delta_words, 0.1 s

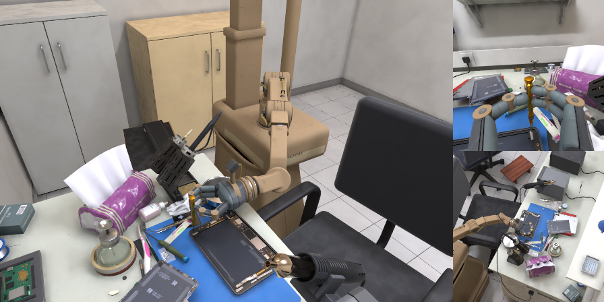R -76 492 518, -89 -1 -45, -45 0 89, 2, tips 0 -7 107, 10 10 110, -10 10 111. Camera 1337, 0 55 83, 100 0 0

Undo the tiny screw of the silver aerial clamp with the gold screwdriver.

R down 1 ccw 6 close 2t500516482i500488494m500488494
